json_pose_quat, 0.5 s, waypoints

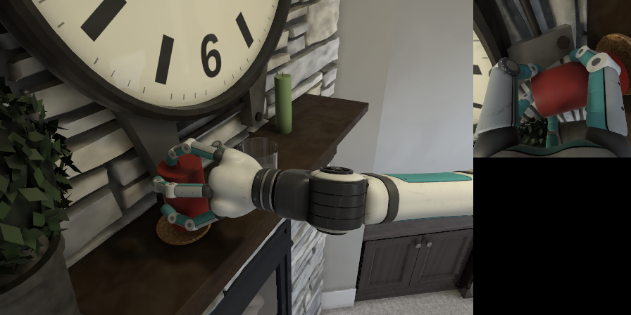R 876 -8 1699, 85 -52 -8, 48 83 -28, 74, tips 0 -42 146, 58 -24 148, 28 48 147, -21 32 146, -25 -8 144. Camera 781 433 1989, -1 -85 -52, -99 7 -10
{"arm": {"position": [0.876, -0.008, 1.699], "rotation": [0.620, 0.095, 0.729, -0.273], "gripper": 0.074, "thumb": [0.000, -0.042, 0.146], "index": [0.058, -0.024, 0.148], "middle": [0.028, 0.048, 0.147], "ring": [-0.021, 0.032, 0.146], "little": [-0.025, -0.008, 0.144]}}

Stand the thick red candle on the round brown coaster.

{"arm": {"position": [0.887, -0.012, 1.702], "rotation": [0.625, 0.088, 0.726, -0.273], "gripper": 0.059, "thumb": [-0.002, -0.021, 0.138], "index": [0.045, 0.005, 0.145], "middle": [0.034, 0.016, 0.141], "ring": [-0.016, -0.006, 0.129], "little": [-0.008, 0.001, 0.135]}}
